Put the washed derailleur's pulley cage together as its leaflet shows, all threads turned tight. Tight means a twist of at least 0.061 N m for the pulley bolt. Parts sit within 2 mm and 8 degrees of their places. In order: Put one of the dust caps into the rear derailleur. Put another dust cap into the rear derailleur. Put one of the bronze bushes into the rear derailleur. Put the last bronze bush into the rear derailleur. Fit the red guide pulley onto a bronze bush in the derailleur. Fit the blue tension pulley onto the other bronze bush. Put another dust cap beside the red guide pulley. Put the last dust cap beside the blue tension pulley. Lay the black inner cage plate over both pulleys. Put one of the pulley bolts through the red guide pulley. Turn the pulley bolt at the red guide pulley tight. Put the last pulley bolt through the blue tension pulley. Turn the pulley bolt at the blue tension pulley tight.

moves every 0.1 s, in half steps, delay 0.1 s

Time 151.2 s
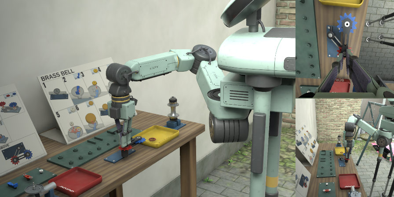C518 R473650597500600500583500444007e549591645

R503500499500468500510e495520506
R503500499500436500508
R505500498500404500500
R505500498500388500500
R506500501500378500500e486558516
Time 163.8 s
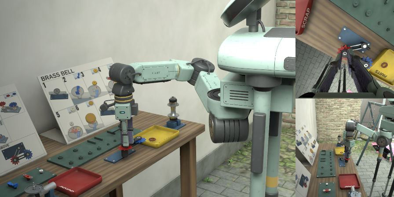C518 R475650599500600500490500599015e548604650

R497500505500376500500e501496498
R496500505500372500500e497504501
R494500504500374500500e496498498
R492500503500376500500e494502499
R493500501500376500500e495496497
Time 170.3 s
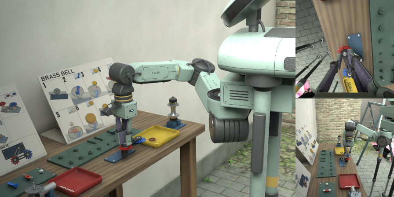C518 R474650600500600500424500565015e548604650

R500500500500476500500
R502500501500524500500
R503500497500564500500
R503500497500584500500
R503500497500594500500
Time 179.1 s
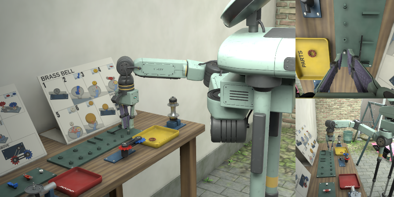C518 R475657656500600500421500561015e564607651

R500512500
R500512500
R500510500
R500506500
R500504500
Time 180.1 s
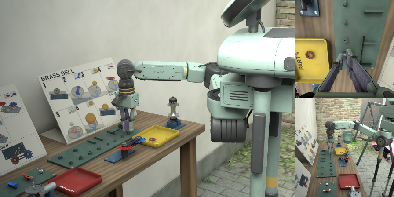C518 R475660656500600500421500561008e565609651

hold
hold
hold
hold
hold
R500494500
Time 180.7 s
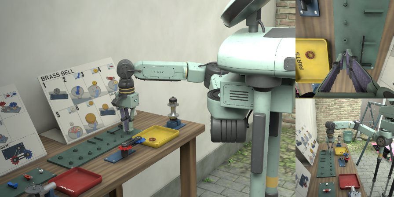C518 R475660656500600500421500561007e565609651

R500488500
R500480500
R501474498
R503460488
R509448471
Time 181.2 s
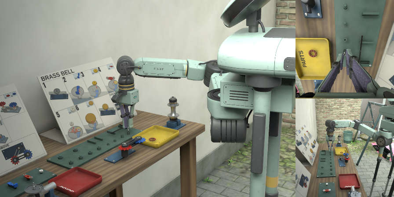C518 R475654656500600499421500561007e565606651

R517448440
R527462409
R531474391
R532482389
R532488389
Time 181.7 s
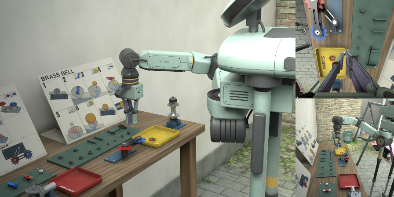C518 R481644634500600501421499561007e569599648

R531492395
R524506421
R514516445
R506518472
R502510490
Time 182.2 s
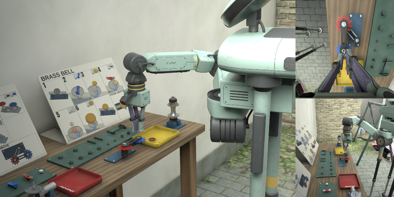C518 R486646615500600500421500561007e570597648

R501506498500500500500
hold
R500500500
hold
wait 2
R499502502
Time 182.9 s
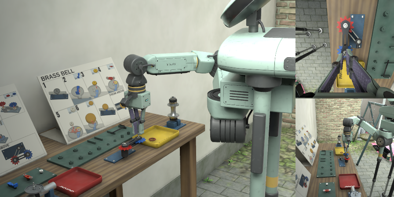C518 R486646615500600500421500561007e570597648

R499504502
hold
R500504500
R500504500
R500504500
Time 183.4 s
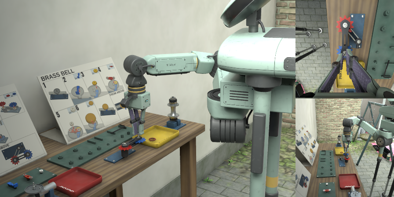C518 R486647615500600500421500561007e570598648

R500502500
hold
hold
R500504500
R500506500
R500506500
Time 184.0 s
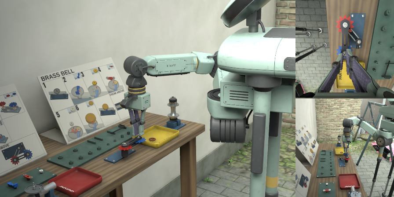C518 R486648615500600500421500561007e570598648

R500504500500506500500
R501504498500528500500
R503502497500554500500
R503500497500582500500
R504500495500602500500e505484494
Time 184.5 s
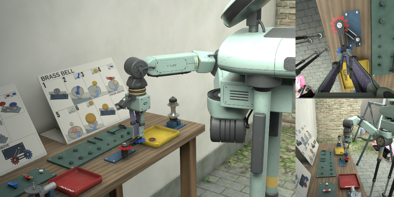C518 R487649615500600500454500589007e571594646

R503500495500610500500e499504502
R501500494500612500500e497506503
R501500494500612500500e496502500
R499500493500614500500e496494498
R498500495500612500500e492506503
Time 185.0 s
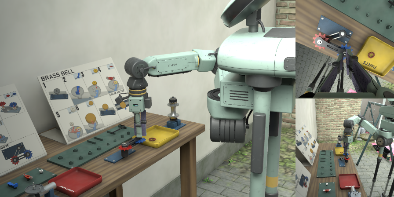C518 R487649614500600500540500592007e571594646

R498500495500610500500e495494497
R495500496498612499500e493500501
R495500496498614499500e494496499
R495500496500612500500e492506503
R495500497500610500500e489510504
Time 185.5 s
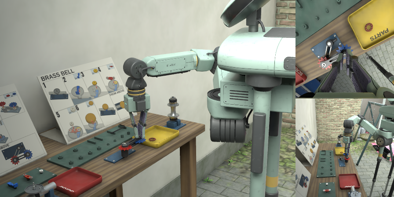C518 R486649613500600500598500517007e570593646

R494500499500612500500e493502501
R494500499500610500500
R496500500500594500500
R496500500500572500500e503484495
R498500499500544500500
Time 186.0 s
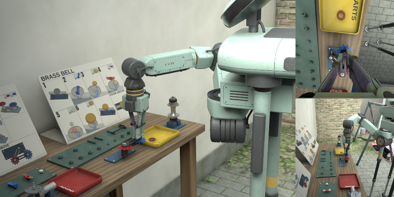C518 R485649613500600500577500437007e569589645

hold
hold
hold
R501502498499468502510
R502502496499434502508e497538516
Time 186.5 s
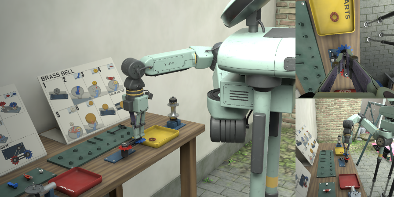C518 R485649613500600500577500436008e569590645

R504502495500404500500
R505500498501386498500
R506500501500376500500e489560519
R506500501498376499500e494540513
R505500503500374500500e499524506
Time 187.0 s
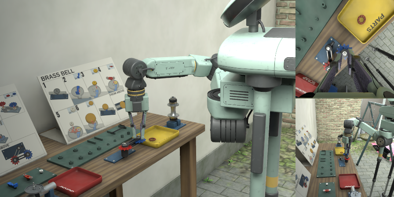C518 R486649612500600500596500527015e567603650

R507500503500374500500e508494497
R505500504500374500500e508506502
R504500506500376500500e504502500
R501500507500376500500e502506501
R501500507500374500500e505496498
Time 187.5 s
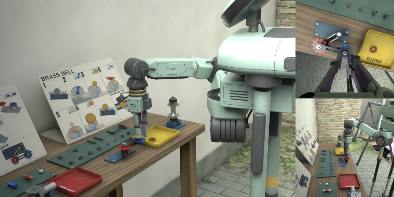C518 R487649614500600500520500598015e569604650

R499500506500374500500e503496499
R497500505500372500500e500498500
R496500505500376500500e501492498
R496500505500376500500e497504501
R496500505500374500500e500498500
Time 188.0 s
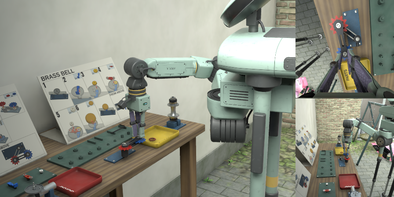C518 R487649615500600500421500561015e569603650

R494500504500374500500e492508503
R493500501500376500500e493500501
R492500498500372500500e490504502
R495500497500374500500e495490497
R495500497500374500500e491502500
